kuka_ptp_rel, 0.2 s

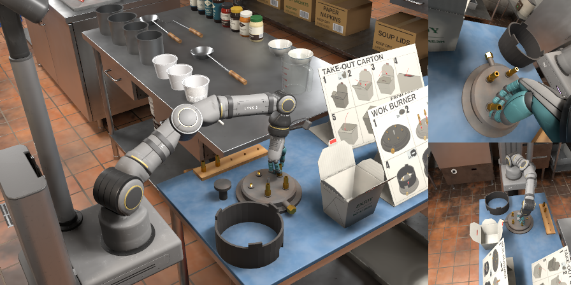R joints -22 67 -53 47 37 96 143, 581 -4 950, 31 13 -94, -86 -38 -34, 13, tips 11 27 105, 19 51 105, 5 54 106. Torso joints 576. Base. Camera -234 -1020 1906, 42 72 -55, 85 -53 -5

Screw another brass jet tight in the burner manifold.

PTP_REL {A1 0.02, A2 -0.01, A3 0.05, A4 -0.01, A5 -0.04, A6 -0.01, A7 0.01}
GRIP(19.1)
SET_thumb({thumb_x -0.3, thumb_y -2.1, thumb_z 0.0})
SET_index({index_x 0.3, index_y 2.8, index_z -0.4})
SET_middle({middle_x -0.2, middle_y 2.7, middle_z -0.1})
